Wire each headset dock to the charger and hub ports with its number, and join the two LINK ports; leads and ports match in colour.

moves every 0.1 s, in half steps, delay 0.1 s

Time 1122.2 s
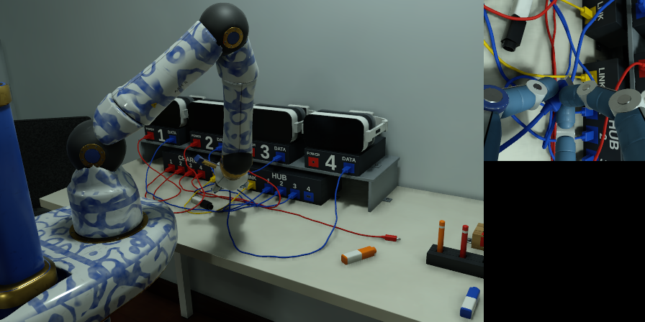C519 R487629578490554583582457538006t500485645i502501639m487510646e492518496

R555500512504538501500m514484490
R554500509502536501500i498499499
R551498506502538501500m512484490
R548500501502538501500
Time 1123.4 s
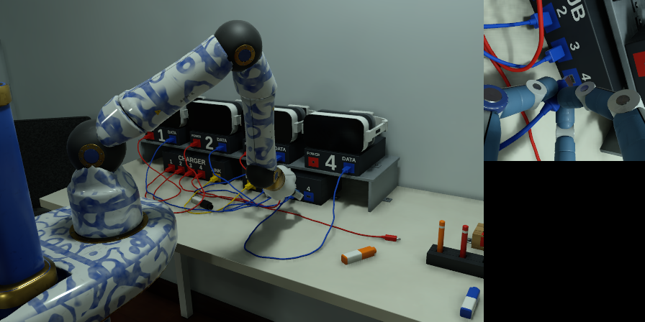C519 R529638572530551581590457494008t500485645i503502640m486509646e500529492

R541546516i504502502m505491496
R527534521t501508497i500500499m508490495
R512518514t501510495i496498497m510489493
Rt501511495i495497497m512488492
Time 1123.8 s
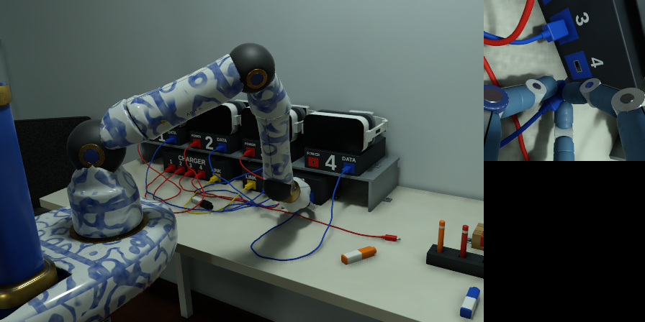C519 R536646575530551581590457494010t500484646i505503641m485508646e504538494

Rt501507497i501501501m506492496
Rt501506498i504502503m505492497
R501500503
R502498507497498501500t501506497
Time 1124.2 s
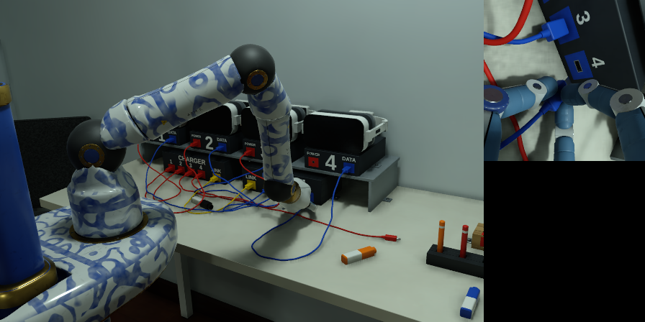C519 R536646575530551580590457494011t500484646i506504642m485508647e504538494

R504498514497496501500t501506497
R503498516497496501500
R503498518497496501500
R503498518498494499500
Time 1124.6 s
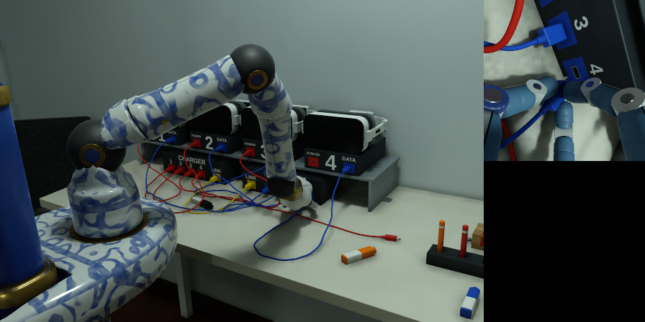C519 R536645579527553580591458498012t500485646i507504643m484508647e503538495

R503498516498494499500
R507498511
R509500505
R508500502
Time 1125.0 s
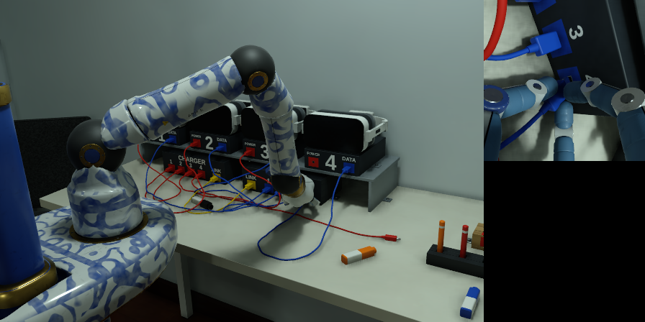C519 R538645581525554580591458500012t500485646i507504643m484508647e504539496

R510500501
R510498503
R507498504500504500500
R504500508500514500500t501507497i498499498m509492494
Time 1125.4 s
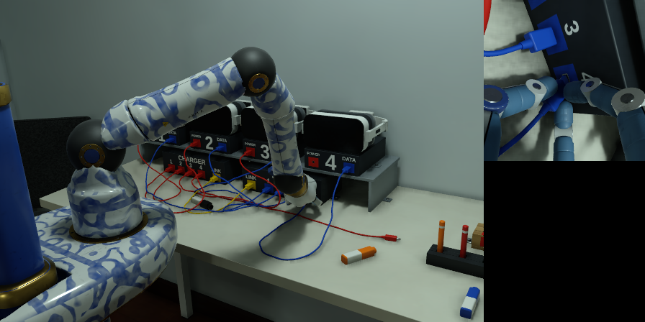C519 R539645582526554580591458499012t500484646i507504643m485508647e504539496

R497502510500524500500t501509496i496498497m511491493
R494502513500528500500t501510495i495497496m512490492
R494504513500530500500t501512495i494497497m513488492
R496504513500530500500t501513494i495497497m514487491
